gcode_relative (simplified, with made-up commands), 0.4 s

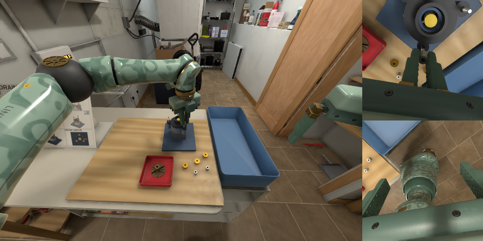R 382 -267 285, 0 0 -100, -32 -95 0, 110. L 559 62 158, 1 0 -100, 64 -77 0, 12. Camera 178 14 493, 75 12 -65, 16 -99 0

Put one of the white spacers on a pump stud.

T2 G91 G1 X-0.6 Y0.6 Z-9.2 A0.0 B0.0 C0.0 S9.2
